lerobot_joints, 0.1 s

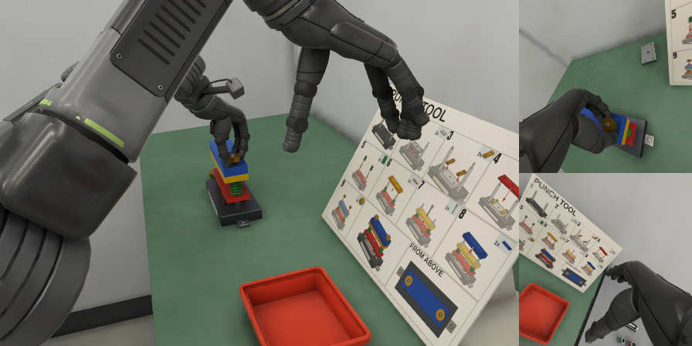R joints 130 31 -74 57 -101 98 -155, 615 -249 327, 0 0 -100, 100 0 0, 96, tips 15 -12 123, 21 106 124, 4 106 125, -13 107 122, -28 104 102. L joints 125 34 -96 92 74 -103 95, 575 206 142, 0 1 -100, -73 -68 -1, 24, tips 18 -26 125, 23 -67 125, 6 -62 124, -10 -43 56, -22 -42 51. Torso joints 182. Base. Camera 423 -657 483, 21 89 -40, 96 -26 -7
{"right_j1.pos": 130.1, "right_j2.pos": 30.6, "right_j3.pos": -74.2, "right_j4.pos": 57.1, "right_j5.pos": -101.5, "right_j6.pos": 97.6, "right_j7.pos": -155.0, "right_grip.pos": 100, "right_thumb_x.pos": 15.0, "right_thumb_y.pos": -12.0, "right_thumb_z.pos": 123.1, "right_index_x.pos": 21.1, "right_index_y.pos": 105.7, "right_index_z.pos": 124.2, "right_middle_x.pos": 4.0, "right_middle_y.pos": 106.3, "right_middle_z.pos": 125.3, "right_ring_x.pos": -12.5, "right_ring_y.pos": 106.7, "right_ring_z.pos": 121.6, "right_little_x.pos": -28.1, "right_little_y.pos": 104.4, "right_little_z.pos": 102.2, "left_j1.pos": 124.8, "left_j2.pos": 34.0, "left_j3.pos": -96.3, "left_j4.pos": 92.5, "left_j5.pos": 73.6, "left_j6.pos": -103.1, "left_j7.pos": 94.9, "left_grip.pos": 25, "left_thumb_x.pos": 17.7, "left_thumb_y.pos": -25.7, "left_thumb_z.pos": 124.8, "left_index_x.pos": 22.6, "left_index_y.pos": -66.7, "left_index_z.pos": 125.0, "left_middle_x.pos": 5.5, "left_middle_y.pos": -62.1, "left_middle_z.pos": 123.7, "left_ring_x.pos": -10.3, "left_ring_y.pos": -42.7, "left_ring_z.pos": 56.1, "left_little_x.pos": -21.9, "left_little_y.pos": -42.1, "left_little_z.pos": 50.5, "t1.pos": 182.0, "forward.pos": 0.0, "left.pos": 0.0, "turn_left.pos": 0.0}

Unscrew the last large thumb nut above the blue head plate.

{"right_j1.pos": 130.1, "right_j2.pos": 30.6, "right_j3.pos": -74.1, "right_j4.pos": 57.2, "right_j5.pos": -101.5, "right_j6.pos": 97.6, "right_j7.pos": -154.9, "right_grip.pos": 100, "right_thumb_x.pos": 14.9, "right_thumb_y.pos": -12.0, "right_thumb_z.pos": 123.1, "right_index_x.pos": 21.1, "right_index_y.pos": 105.6, "right_index_z.pos": 124.3, "right_middle_x.pos": 3.9, "right_middle_y.pos": 106.3, "right_middle_z.pos": 125.3, "right_ring_x.pos": -12.6, "right_ring_y.pos": 106.7, "right_ring_z.pos": 121.6, "right_little_x.pos": -28.2, "right_little_y.pos": 104.3, "right_little_z.pos": 102.2, "left_j1.pos": 124.8, "left_j2.pos": 34.0, "left_j3.pos": -96.2, "left_j4.pos": 92.6, "left_j5.pos": 73.7, "left_j6.pos": -102.8, "left_j7.pos": 94.7, "left_grip.pos": 36, "left_thumb_x.pos": 17.7, "left_thumb_y.pos": -19.2, "left_thumb_z.pos": 123.7, "left_index_x.pos": 22.6, "left_index_y.pos": -73.8, "left_index_z.pos": 125.0, "left_middle_x.pos": 6.0, "left_middle_y.pos": -70.6, "left_middle_z.pos": 124.2, "left_ring_x.pos": -10.3, "left_ring_y.pos": -41.2, "left_ring_z.pos": 58.6, "left_little_x.pos": -21.4, "left_little_y.pos": -40.1, "left_little_z.pos": 52.5, "t1.pos": 182.0, "forward.pos": 0.0, "left.pos": 0.0, "turn_left.pos": 0.0}
